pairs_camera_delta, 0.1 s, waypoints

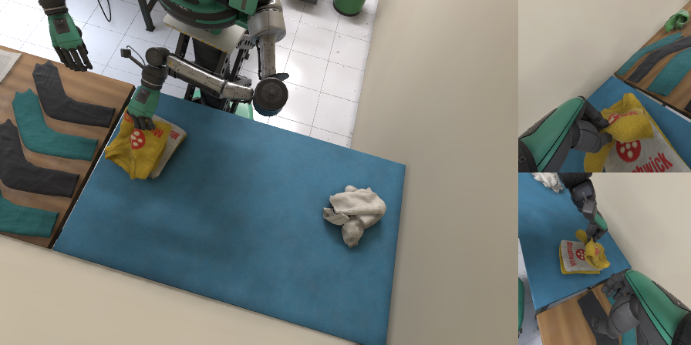R -542 -358 957, -9 35 93, 33 89 -31, 46, tips 15 16 124, 21 77 125, 4 77 125, -13 77 122, -28 79 109. L -369 -158 967, -16 48 86, 43 -75 50, 0, tips 13 -37 125, 20 -52 126, 3 -51 126, -13 -47 122, -28 -49 109. Base. Camera 1031, 9 -35 -93

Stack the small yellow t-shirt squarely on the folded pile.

R: position x=-1 y=+0 z=+1 rotation rx=-0.1 ry=+0.1 rz=+0.4 grip=-1 thumb thumb_x=+0 thumb_y=+0 thumb_z=+0 index index_x=+0 index_y=+0 index_z=+0 middle middle_x=+0 middle_y=-1 middle_z=+0 ring ring_x=+0 ring_y=+0 ring_z=+0 little little_x=+0 little_y=-1 little_z=+0 | L: position x=+3 y=-4 z=+11 rotation rx=+1.4 ry=+0.6 rz=-0.1 thumb thumb_x=+6 thumb_y=-34 thumb_z=-16 index index_x=-1 index_y=+20 index_z=-9 middle middle_x=+1 middle_y=+9 middle_z=-5 ring ring_x=+0 ring_y=+0 ring_z=+0 little little_x=+0 little_y=-1 little_z=+0 | base forward=+0 left=+0 turn_left=+0.0
